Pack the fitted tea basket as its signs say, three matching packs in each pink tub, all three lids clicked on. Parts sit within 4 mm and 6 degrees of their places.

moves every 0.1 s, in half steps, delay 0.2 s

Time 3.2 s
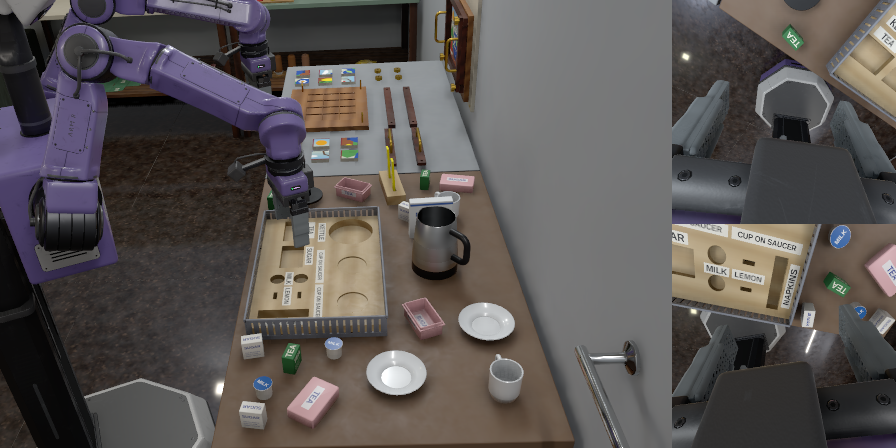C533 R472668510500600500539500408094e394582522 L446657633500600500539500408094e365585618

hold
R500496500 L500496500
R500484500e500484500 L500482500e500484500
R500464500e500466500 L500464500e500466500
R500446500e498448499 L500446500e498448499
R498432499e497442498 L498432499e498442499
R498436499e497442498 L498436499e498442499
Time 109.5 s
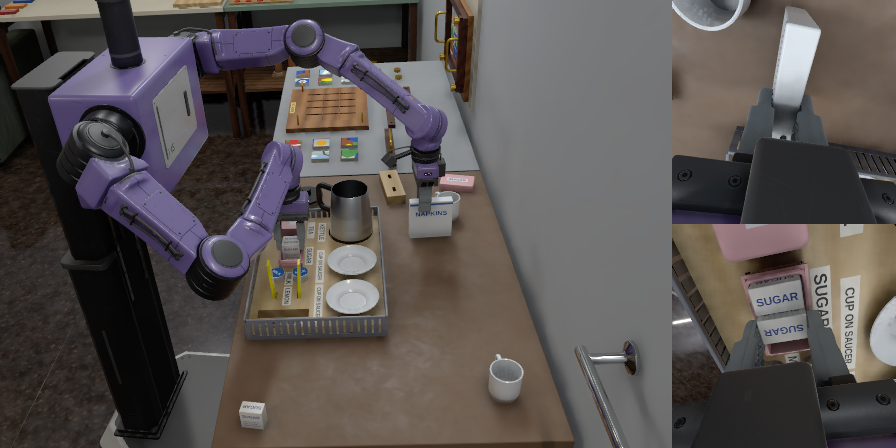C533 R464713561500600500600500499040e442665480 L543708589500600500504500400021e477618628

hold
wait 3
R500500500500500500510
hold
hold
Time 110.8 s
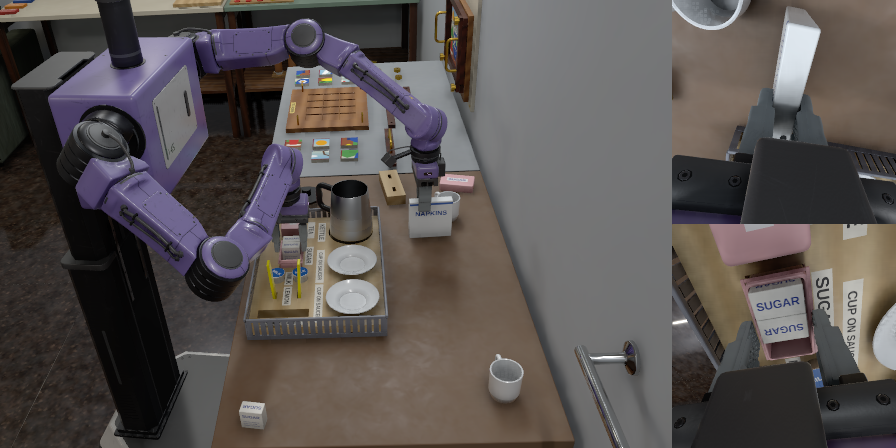C533 R464714561500600500600500499050e441665480 L543707589500600500504500400020e477617628

R498384487e537428485 L470398472
R496386472e529422471 L452406455
R495398455e515428460 L434424439499502502500
R493426438499502502500e495444443 L417444424
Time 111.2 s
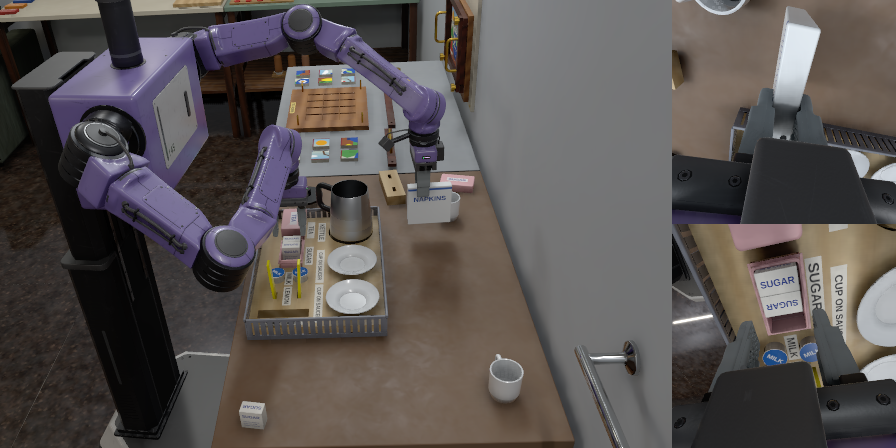C533 R464701560501600500600499499050e446658479 L541694587500600500504500400020e476609631

R492454420e472464430 L406460413
R492478428e464480436 L414472422e485464486
R495492450500502500500 L442484449e500500507
Le513536529
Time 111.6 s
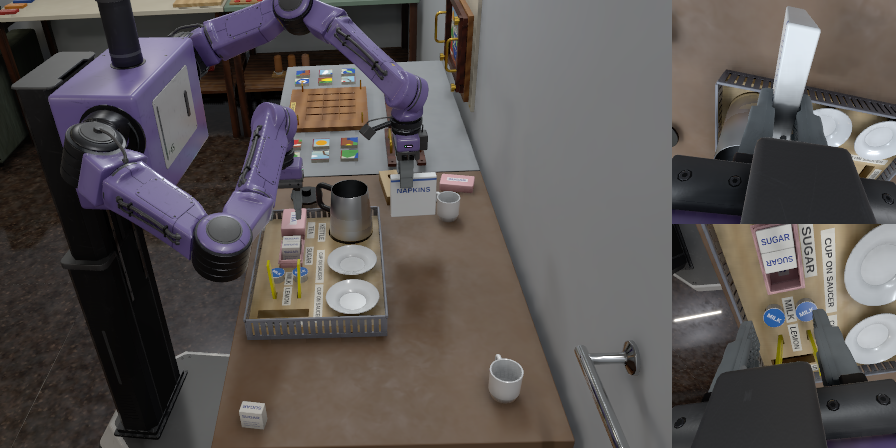C533 R463687551500600500600500498050e446648471 L529683576500600500503500400020e473597631

L495500497e520562540
Le520570540
L503502502500500500500e518576536
Le514576532
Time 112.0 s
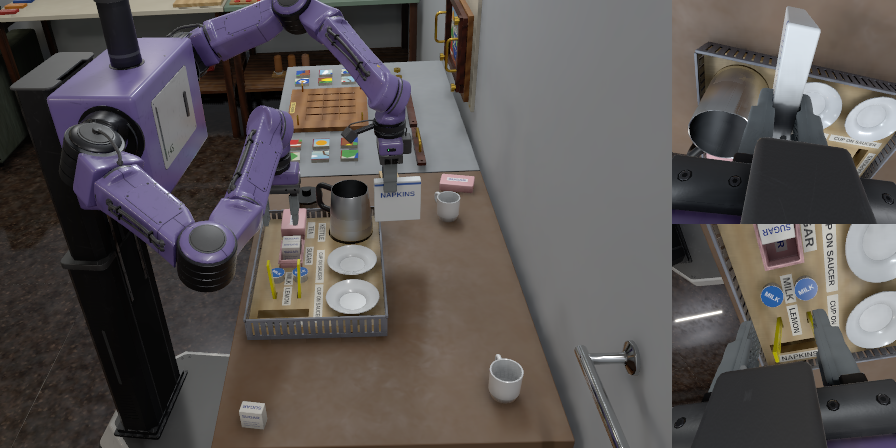C533 R463685545501600501600499497050e443647465 L521681569500600500503500400020e473600633

Le511584528
R498500492500500500506 L495498497e509572517
R497510458 L468492471e503536502
R493520419499502502500 L435484442e502500480
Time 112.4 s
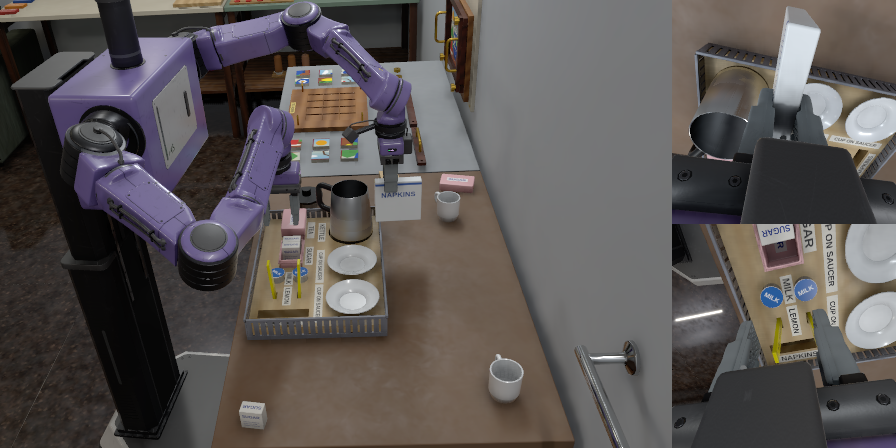C533 R463686545500600500600500497050e443647465 L521682569500600500503500400020e476612638

R490530382500504500500 L406476413500502500500e502480466
R485534362500506500500 L393472398e501474452
R484538360 L391474399500502500500e500472442
R487538363499504502500 L391476402500502500500e497472435
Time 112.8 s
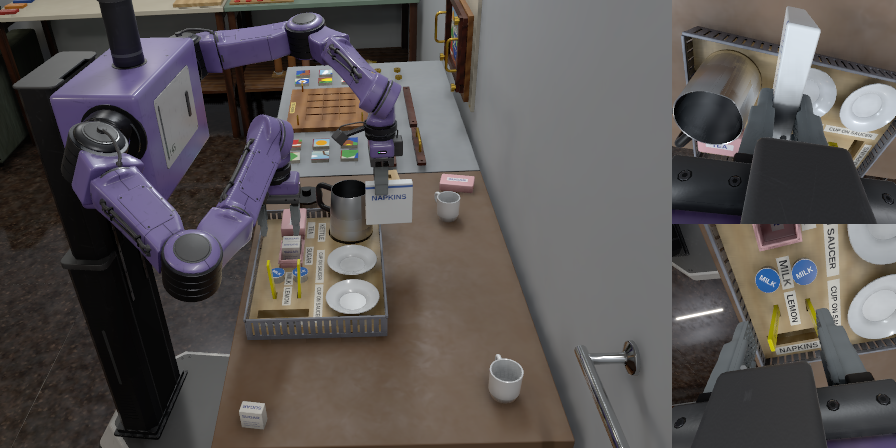C533 R462687538500600500600500497056e435648457 L516680565500600500503500400020e477616637

R488536364499504502500 L394476405e494470429
R488536362 L393476403499502502500e491474422
R487536359498506499500 L393474403e487474417
R487536359 L392474400499502502500e482476414
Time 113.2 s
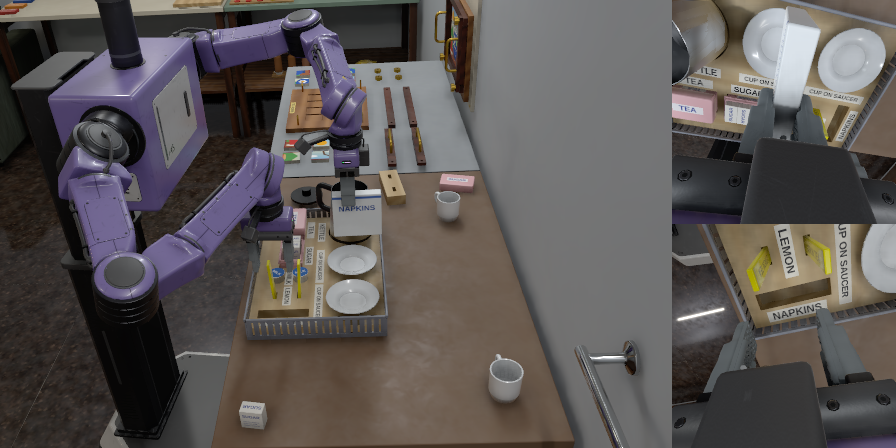C533 R460694513500600501600500494056e413646443 L496676546500600500502500400020e476611627

R488536362498506499500 L395474404500502500500e477478411
R488536364 L399478408e472482411
R488536364500504500500 L408490416500502500500e471490417
R488536362500504500500 L419508425e472500427
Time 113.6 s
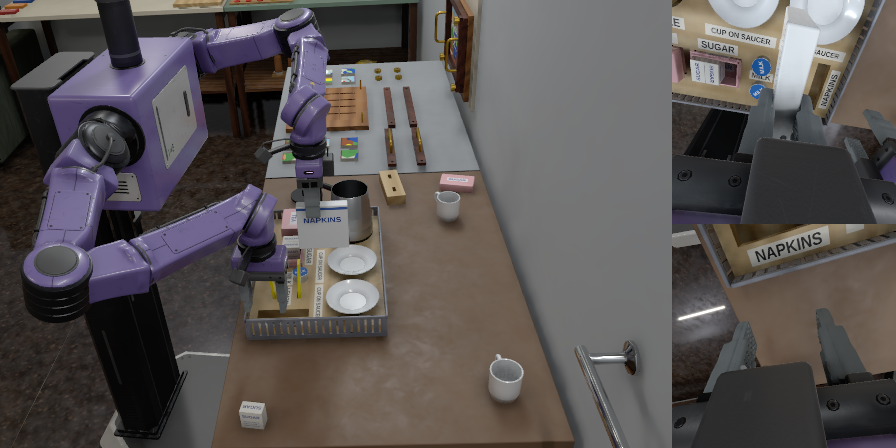C533 R458700490500600500600500491056e394634436 L479671530500600500501500400020e474607613

R488534362 L432534438e479522438
R489534367498504499500 L446558451e486544450
R489530383498504499500 L461588465e492558460
R492526402 L472606474e494566468
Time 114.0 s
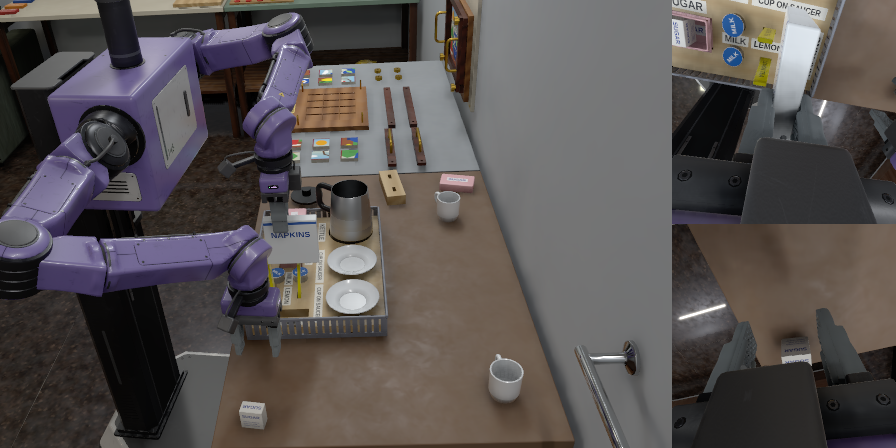C533 R456706467500600501599500489056e384622435 L465672517500600501500501400020e469606600

R494518429 L483610485
R496512453500502500500 L491600492
R497506475 L498576499
L499552502
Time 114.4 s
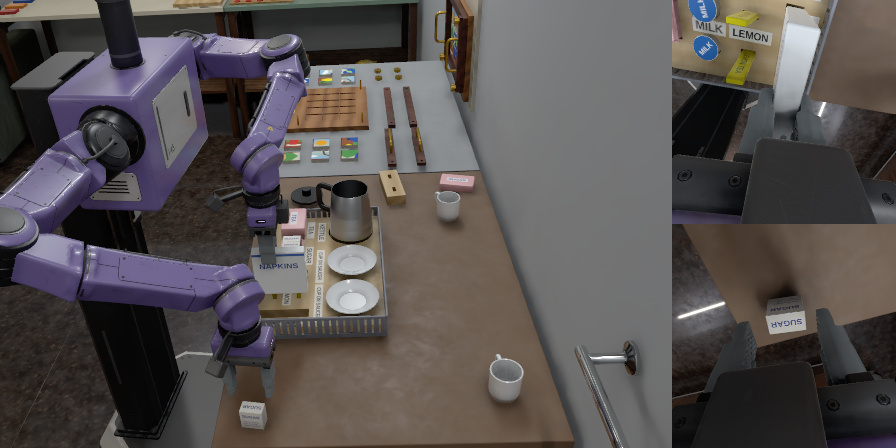C533 R454710451500600500599500487056e380618436 L459685512500600501500501400020e467616594

L499528502
L499512502
hold
hold
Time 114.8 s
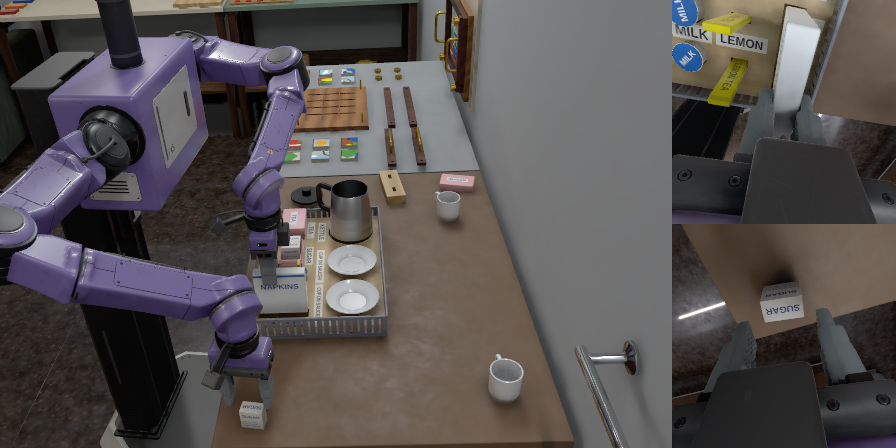C533 R454712447500600500599500486056e380618436 L459698512500600500500500400020e467621592

hold
hold
R501498503
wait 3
R499508502500502500500 L500506500
R499518502500504500500 L500514500500502500500e502516501
R498532503 L500524500
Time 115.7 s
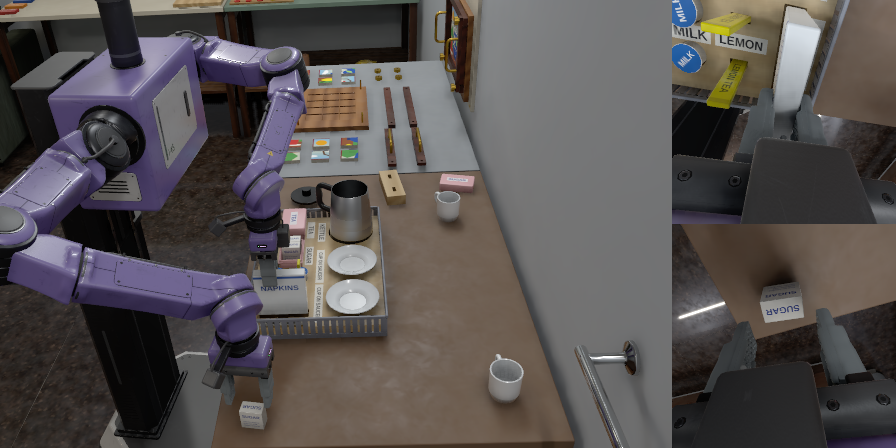C533 R454711447500600500599500486056e380618436 L459698512500600500500500400020e467621592

R499540502500504500500 L500532500
R499540502 L499532502
R501530503 L499528502
R499518502 L499518502
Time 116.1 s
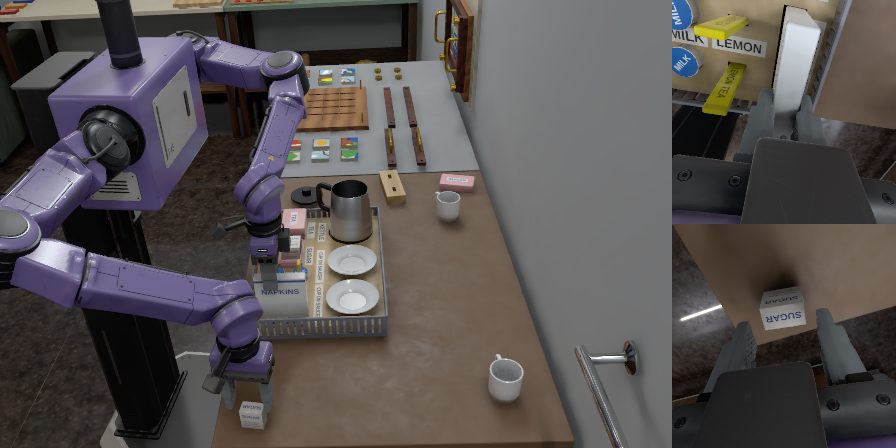C533 R454716447500600500599500484056e381620436 L459701512500600500499500400020e467624592

R499510502
hold
hold
hold
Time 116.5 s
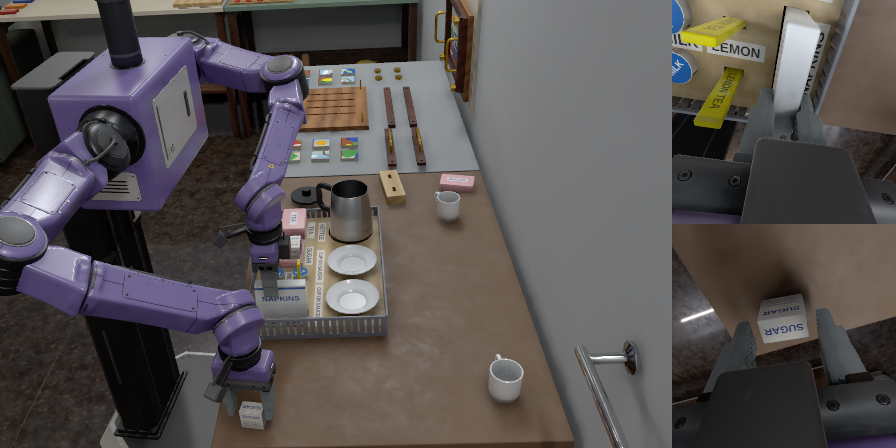C533 R454720447500600500599500484056e382622435 L458705512500600500499500400020e466625592

R500500500500500500482
hold
hold
hold
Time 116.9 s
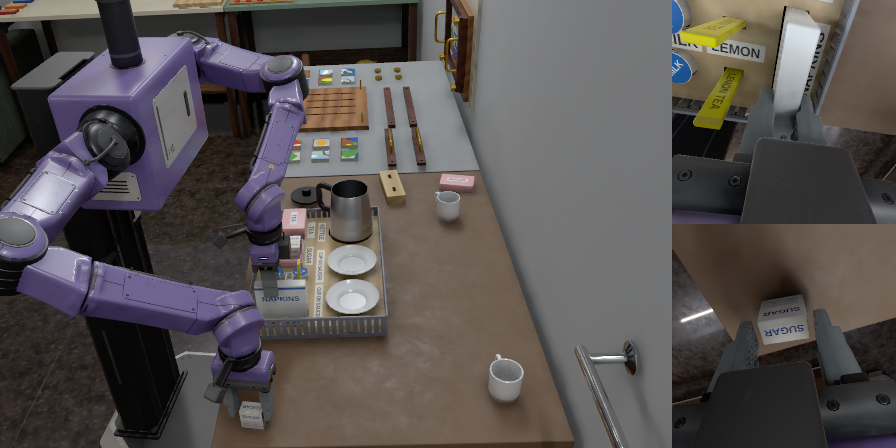C533 R454720447500600500599500484052e382622435 L458705512500600500499500400020e466625592

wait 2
R500486500 L500500500500500500512
R501472503 L500498500
R502450508 L500488500
R502434520 L499472502
R503420542e486482503 L501444503e505470510
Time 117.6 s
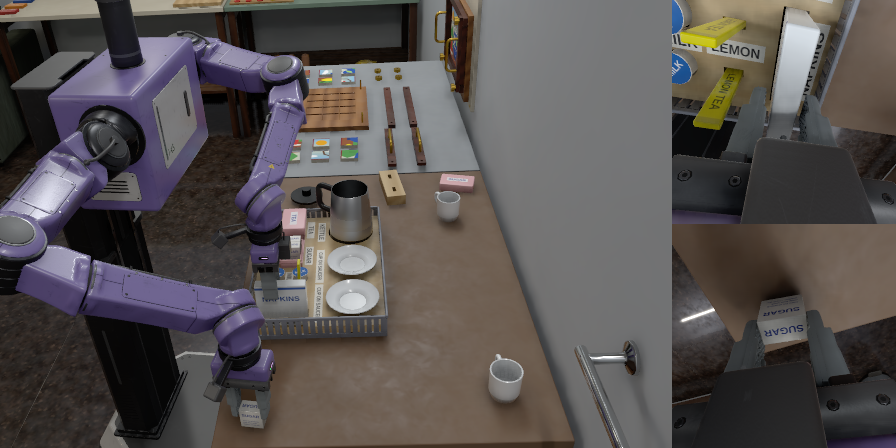C533 R454719447500600500599500484040e382621435 L459705512500600500499500400033e466625592

R506416567500498500500e492482502 L500420507e506458518
R509418594500496500500e503494499 L503412523498498499500e514448532
R510426616500494500500 L502424543500496500500e520448547
R512436631499494502500 L506456576500492500500e531462572
